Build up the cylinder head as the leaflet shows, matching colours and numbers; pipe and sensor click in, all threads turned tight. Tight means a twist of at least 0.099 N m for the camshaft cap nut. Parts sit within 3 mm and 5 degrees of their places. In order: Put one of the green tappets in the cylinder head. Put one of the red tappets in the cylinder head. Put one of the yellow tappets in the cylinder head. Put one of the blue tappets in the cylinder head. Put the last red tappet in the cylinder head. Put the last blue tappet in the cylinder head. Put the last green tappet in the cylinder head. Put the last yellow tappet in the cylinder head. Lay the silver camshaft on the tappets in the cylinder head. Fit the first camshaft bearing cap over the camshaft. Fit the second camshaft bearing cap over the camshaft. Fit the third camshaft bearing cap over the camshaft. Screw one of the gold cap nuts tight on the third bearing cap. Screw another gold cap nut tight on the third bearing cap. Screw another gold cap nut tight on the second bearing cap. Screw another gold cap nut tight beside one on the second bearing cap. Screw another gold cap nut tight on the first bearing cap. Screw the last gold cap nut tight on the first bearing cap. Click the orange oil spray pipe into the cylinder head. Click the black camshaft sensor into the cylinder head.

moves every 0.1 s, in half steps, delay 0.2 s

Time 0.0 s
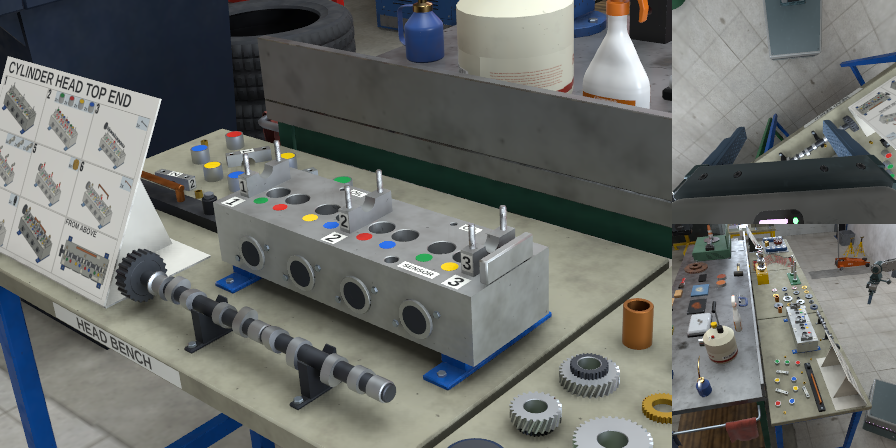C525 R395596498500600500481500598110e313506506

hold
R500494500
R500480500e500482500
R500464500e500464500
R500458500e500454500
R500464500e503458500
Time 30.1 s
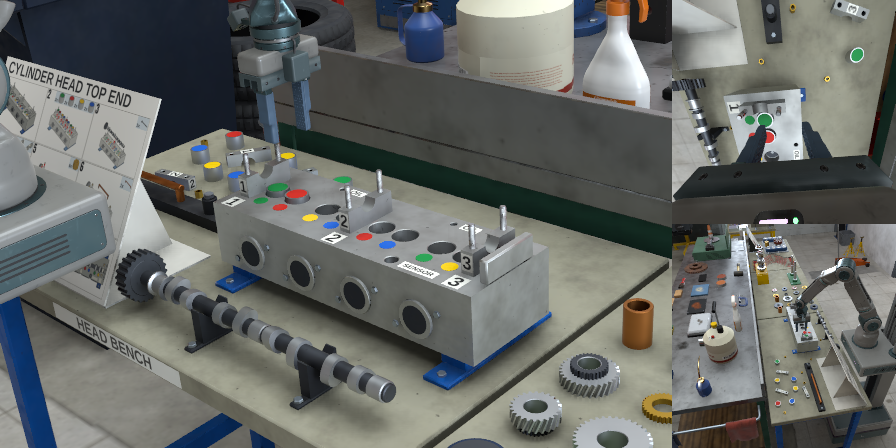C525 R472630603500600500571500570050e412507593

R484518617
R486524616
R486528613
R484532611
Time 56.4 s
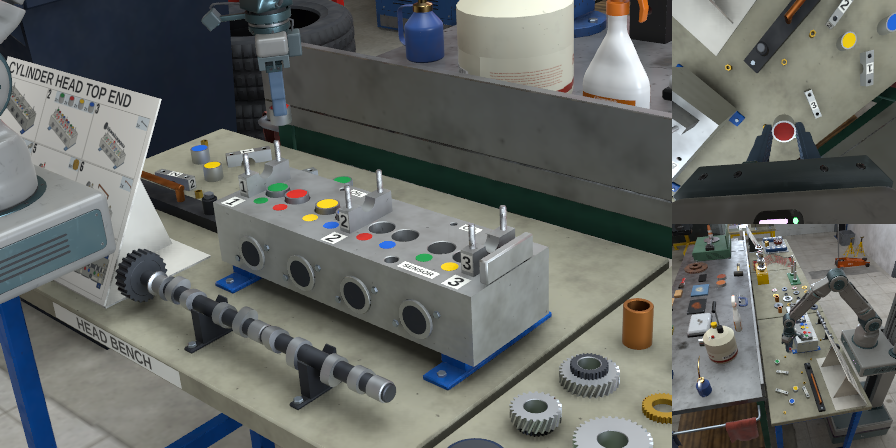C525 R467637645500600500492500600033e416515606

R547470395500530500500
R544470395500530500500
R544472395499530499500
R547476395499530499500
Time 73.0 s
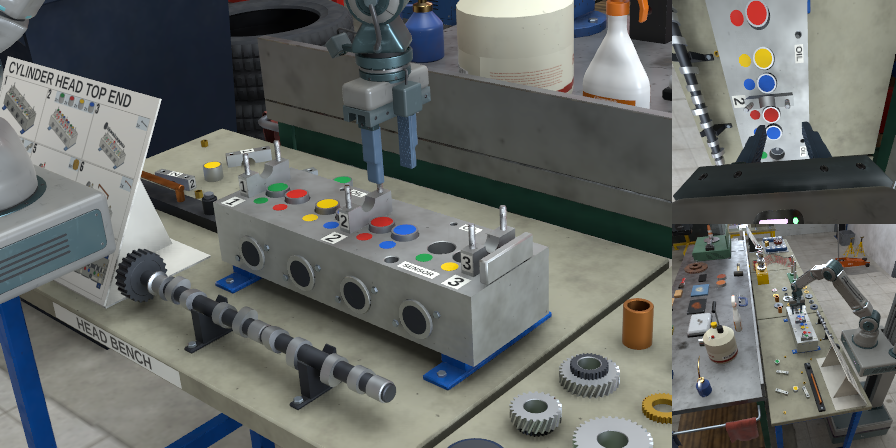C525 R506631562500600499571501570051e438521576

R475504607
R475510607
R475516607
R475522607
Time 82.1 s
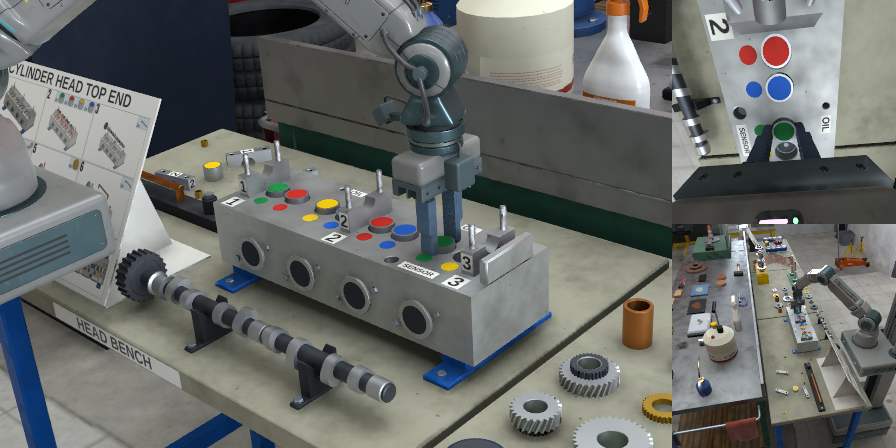C525 R520648538500600499571501570033e453538563

hold
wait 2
R488474517
R475450538
R457440563
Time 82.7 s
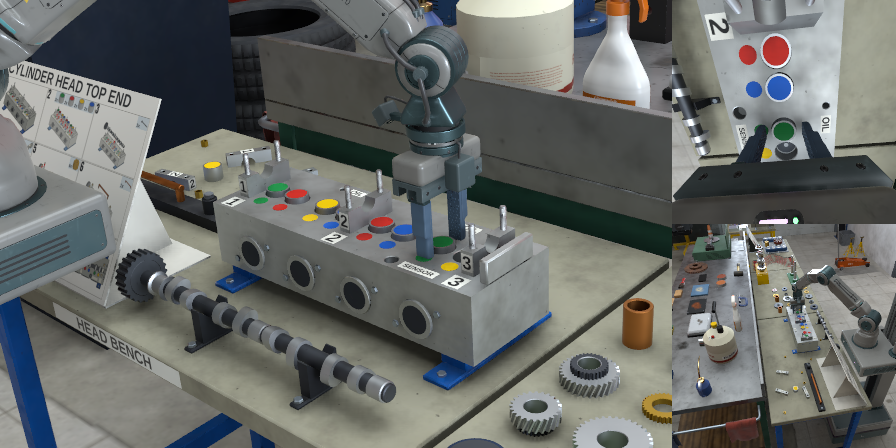C525 R520648538500600499571501570051e453538563

R447450581
R441462592
R438468595
R435474595
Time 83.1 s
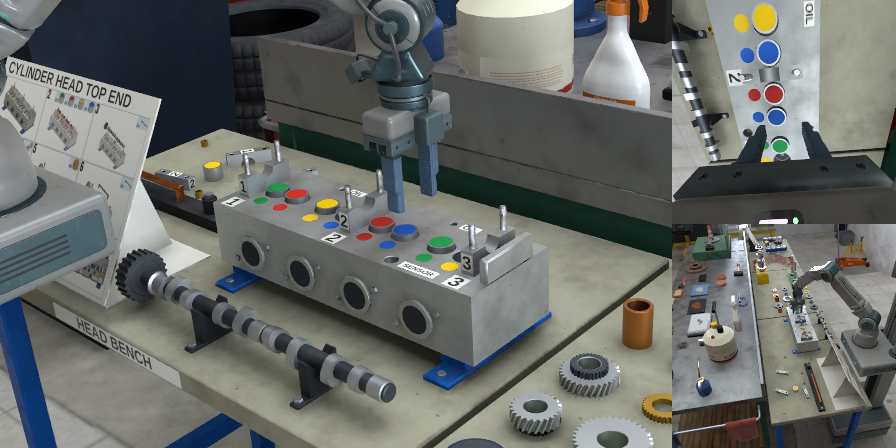C525 R511637552500600499571500570051e444527570

R437478596
R437484596
R437486596
R437488596
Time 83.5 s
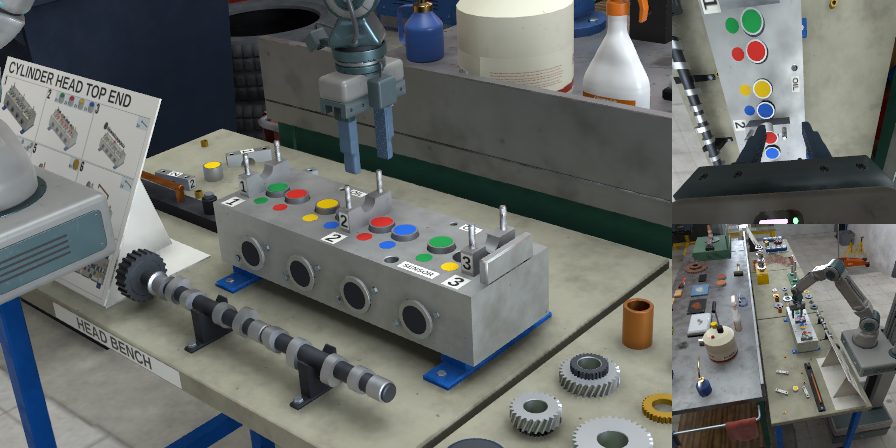C525 R498632573500600499571500570051e433517581

R435490597
R437494599
R435496597
R437498596
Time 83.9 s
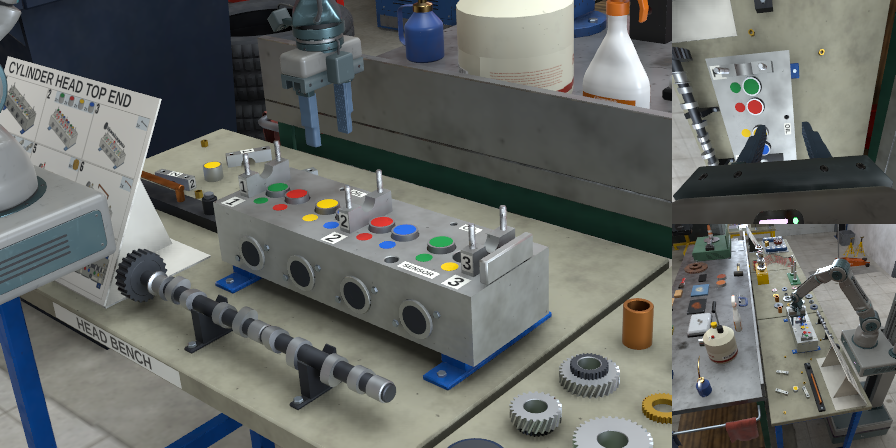C525 R486630593500600499571500570051e422511589

R437502596
R437504599
R435506597
R435508597
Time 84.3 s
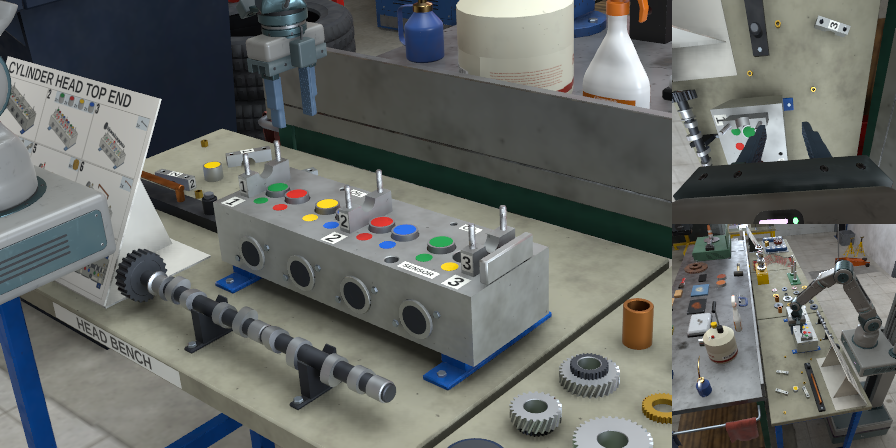C525 R473629614500600499571500570051e413509596

R437512596
R437516596
R437520596
R437524593
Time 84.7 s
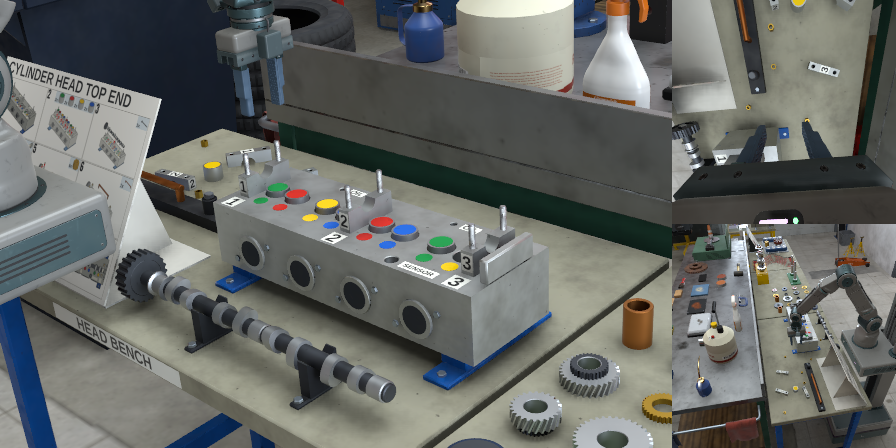C525 R460632635500600499571501570051e406509604

R438528595
R440534593
R440542590
R441550586
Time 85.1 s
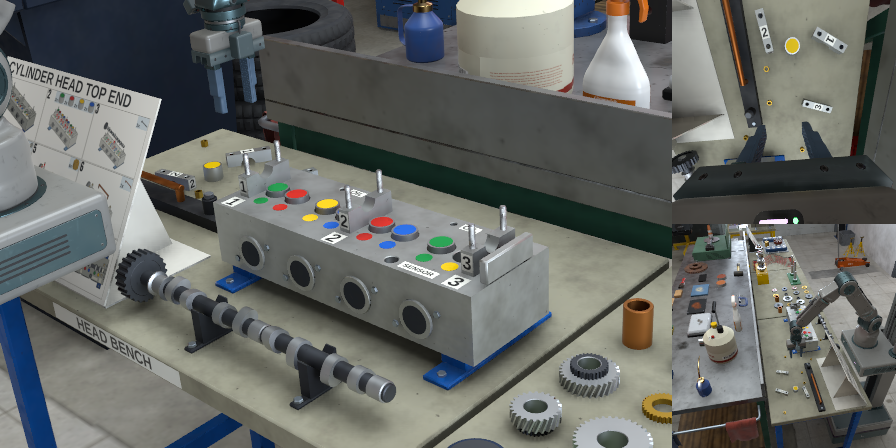C525 R447637655500600499571501570051e401513615

R446560582
R453574572
R460584560
R472588540
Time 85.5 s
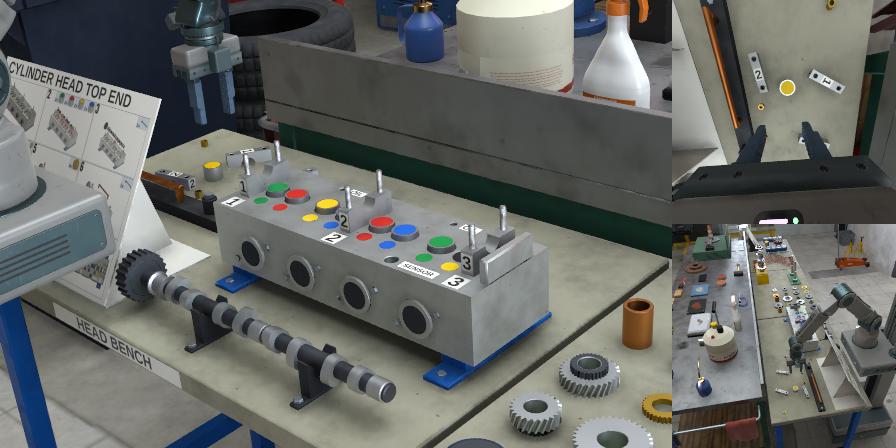C525 R436648673500600499571501570051e397522628

R484582524503500500500
R493552510
hold
hold
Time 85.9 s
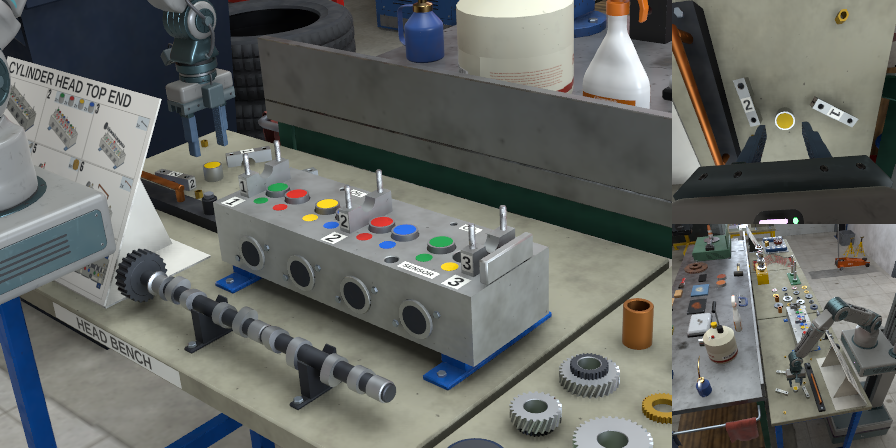C525 R431666681500600499571500570051e398535640

hold
hold
R503516500
R503530500499498501500
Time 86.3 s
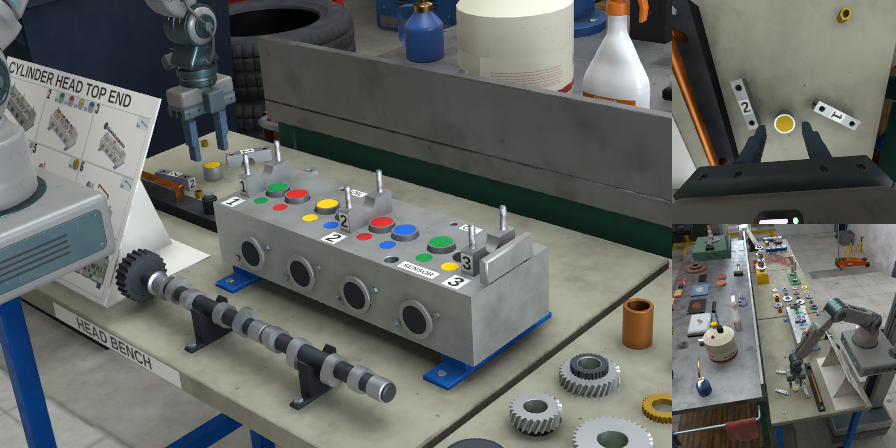C525 R431667681500600500571500570051e398536640

R501534499
R501526499
R500514500
R500506500
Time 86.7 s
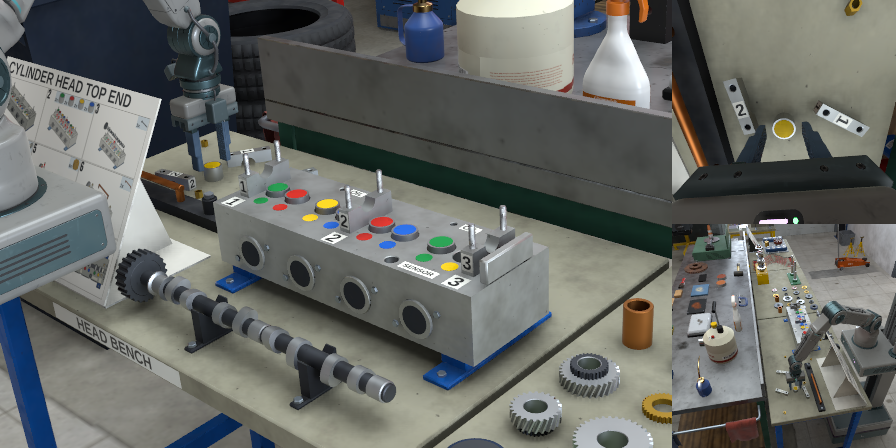C525 R431672681499600499571501571051e400540642

hold
hold
hold
R500500500500500500478
hold
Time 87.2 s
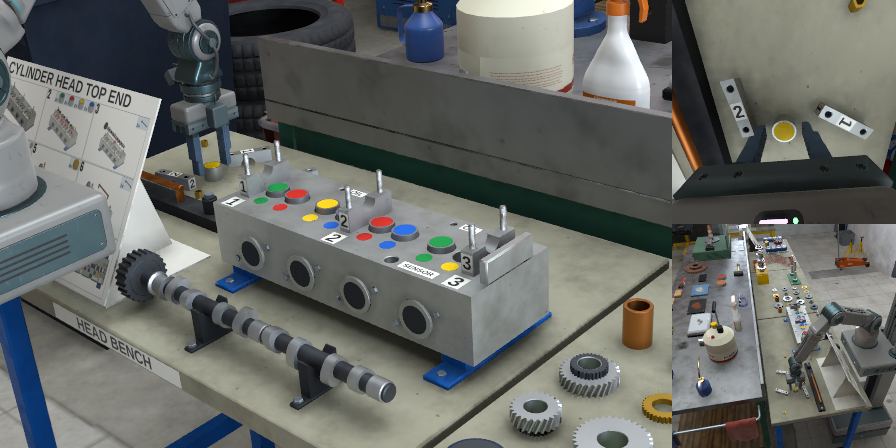C525 R431673681500600499571501571051e400541643

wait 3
R500500500500500500494
hold
hold
R509470489
R518442475
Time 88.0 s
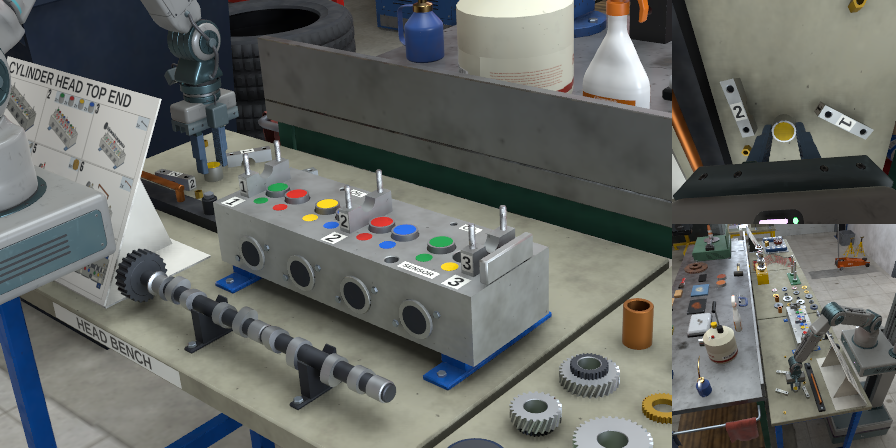C525 R431673681500600499571501571033e400541643

R535428450
R549432429
R557438418
R559444414e531448434
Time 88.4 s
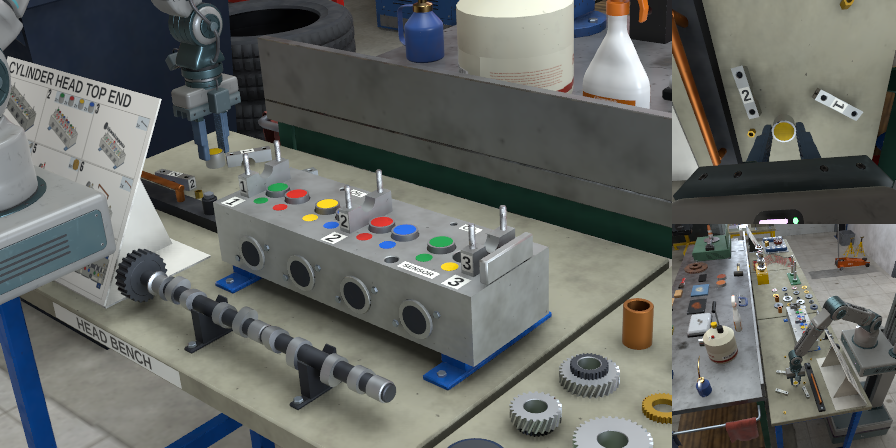C525 R435664675500600500571500571033e401533637

R559450411e531454434
R562454411499500499500e529458437
R563458410e526464440
R563460410e523468440
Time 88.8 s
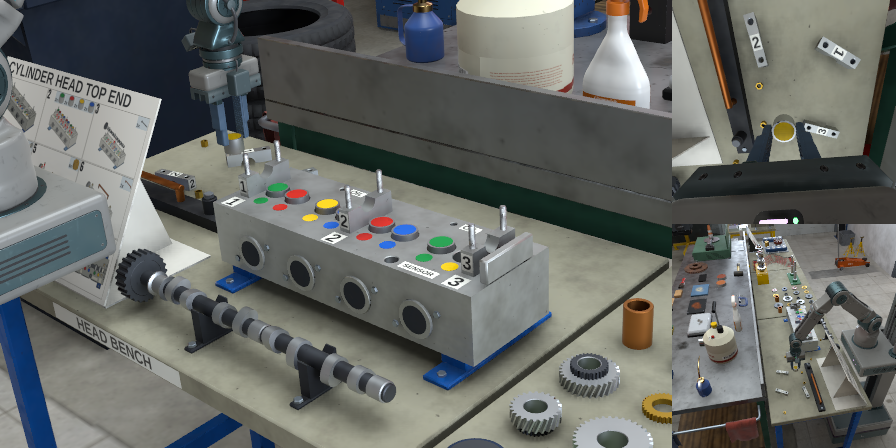C525 R446652657499600500571501571033e407522623

R563460407500500500500e521472441
R563462407
R563464407
R563466407
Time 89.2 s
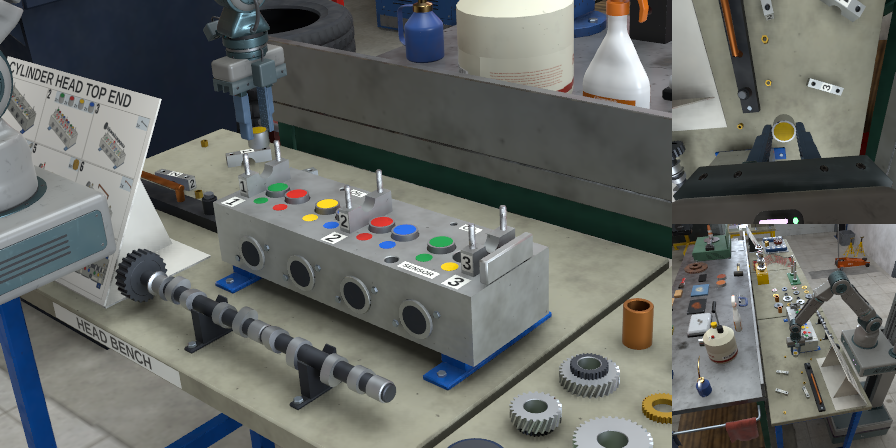C525 R457644641500600500571500571033e412515610

R563468407
R565470405
R565470405
R565472405
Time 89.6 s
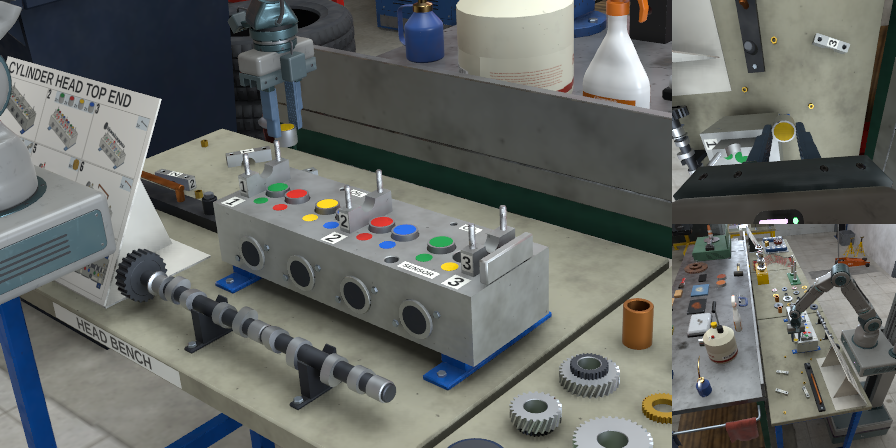C525 R470637621500600500571500571033e416512599

R565474405
R563476404
R565478403
R566480404
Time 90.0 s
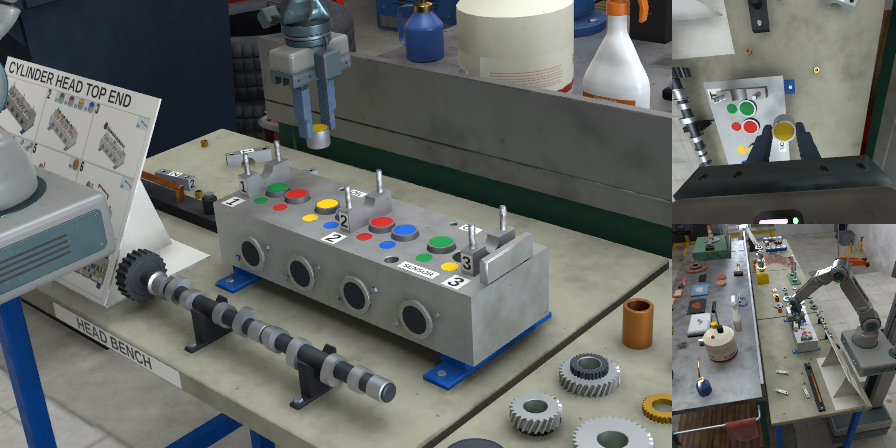C525 R484630598500600500571500571033e421511590

R566482404
R566484404
R565486403
R565490403
